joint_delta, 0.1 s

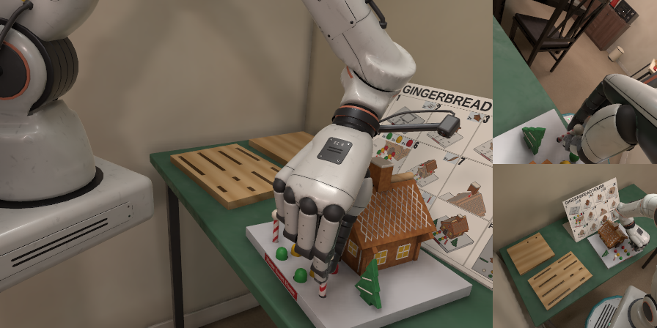R joints 49 29 112 -53 84 124, 244 -391 854, -3 3 -100, -100 0 3, 0, tips 21 51 176, 23 77 178, 9 64 89, -14 60 80, -31 60 72. Torso joints 523. Base. Camera -176 -561 1181, 75 55 -37, 60 -80 3

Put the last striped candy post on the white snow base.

R500497503503495503501t502511497i502488496m500500500r499500501l501500500
